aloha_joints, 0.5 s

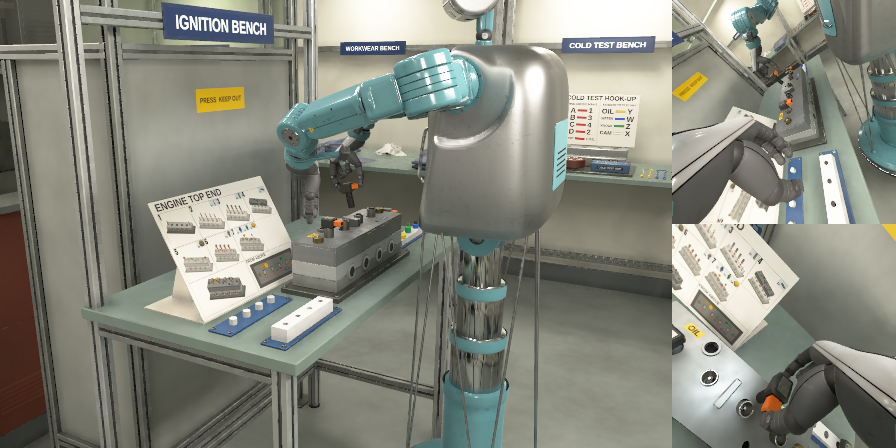R joints 77 25 -87 111 55 -91 85, 405 -51 241, -28 0 -96, 96 0 -28, 33, tips 15 13 124, 16 78 125, 6 44 63. L joints 79 108 -95 122 118 -51 -62, 270 397 265, 0 0 -100, -50 87 0, 32, tips 16 -23 124, 24 -70 125, 6 -70 125. Torso joints 450. Base. Camera -383 1492 572, 46 -85 -25, -88 -47 0
[1.385, 1.892, -1.661, 2.137, 2.057, -0.882, -1.082, 0.33, 0.016, -0.023, 0.124, 0.024, -0.070, 0.125, 0.006, -0.070, 0.125, 1.340, 0.429, -1.515, 1.939, 0.956, -1.583, 1.492, 0.35, 0.015, 0.013, 0.124, 0.016, 0.078, 0.125, 0.006, 0.044, 0.063, 0.450, 0.000, 0.000, 0.000]

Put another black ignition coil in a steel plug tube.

[1.386, 1.893, -1.660, 2.139, 2.057, -0.882, -1.081, 0.33, 0.016, -0.024, 0.124, 0.024, -0.070, 0.125, 0.006, -0.071, 0.125, 1.349, 0.142, -1.496, 1.732, 1.020, -1.644, 1.552, 0.19, 0.016, 0.030, 0.122, 0.017, 0.062, 0.122, 0.006, 0.044, 0.063, 0.450, 0.000, 0.000, 0.000]
